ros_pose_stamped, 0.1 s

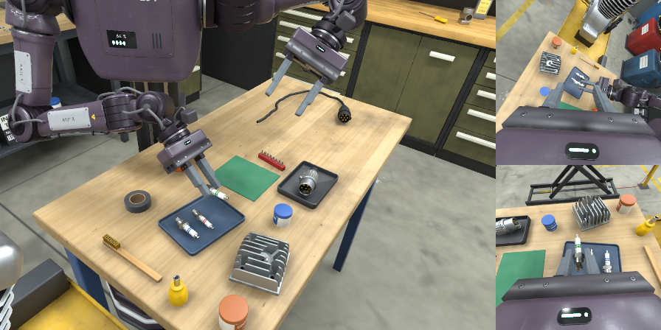R 388 173 85, 49 57 -66, 77 -64 2, 23. L 379 313 295, 44 -54 -72, -36 -84 41, 57. Base. Camera 968 176 588, -79 10 -60, 8 99 7
right_pose: {position: {x: 0.3884, y: 0.1734, z: 0.0849}, orientation: {x: -0.822, y: -0.392, z: -0.378, w: 0.166}}
right_gripper: {position: 0.0226}
left_pose: {position: {x: 0.3793, y: 0.3135, z: 0.2954}, orientation: {x: 0.919, y: -0.120, z: 0.272, w: 0.259}}
left_gripper: {position: 0.0570}
base: {forward: 0.0000, left: 0.0000, turn_left: 0.000}

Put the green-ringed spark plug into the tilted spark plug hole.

right_pose: {position: {x: 0.4053, y: 0.1586, z: 0.1064}, orientation: {x: -0.776, y: -0.443, z: -0.405, w: 0.194}}
right_gripper: {position: 0.0001}
left_pose: {position: {x: 0.4024, y: 0.2849, z: 0.2790}, orientation: {x: 0.908, y: -0.118, z: 0.246, w: 0.319}}
left_gripper: {position: 0.0240}
base: {forward: 0.0000, left: -0.0001, turn_left: 0.000}
